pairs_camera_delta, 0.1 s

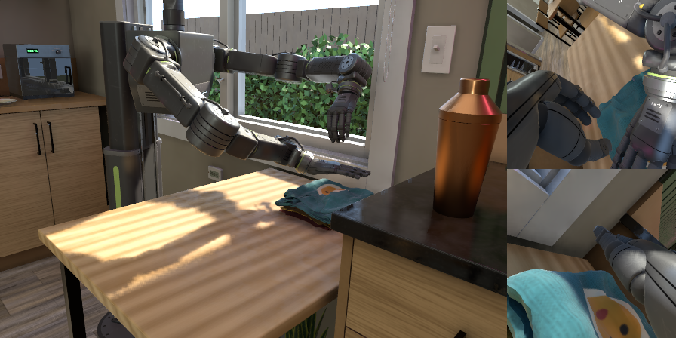R 245 60 1137, 46 87 16, 87 -40 -29, 26, tips 46 87 63, 23 121 81, 4 131 84, -15 123 80, -34 103 72. L 226 -85 1073, 7 98 19, 59 -19 78, 25, tips 13 -21 104, 18 -58 105, 3 -58 105, -11 -59 102, -23 -60 92. Base. Camera 421, 2 -96 -28

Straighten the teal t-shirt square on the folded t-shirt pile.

R: position x=+5 y=+2 z=-3 rotation rx=-0.1 ry=+5.9 rz=+1.8 grip=-1 index index_x=+0 index_y=+0 index_z=+0 middle middle_x=+0 middle_y=+0 middle_z=+1 ring ring_x=+0 ring_y=+0 ring_z=+0 | L: position x=+0 y=+0 z=+0 grip=+1 thumb thumb_x=+0 thumb_y=+0 thumb_z=+0 index index_x=+0 index_y=+0 index_z=+1 middle middle_x=+0 middle_y=+0 middle_z=+0 ring ring_x=+0 ring_y=+0 ring_z=+0 little little_x=+0 little_y=+0 little_z=+0 | base forward=+0 left=+0 turn_left=+0.0
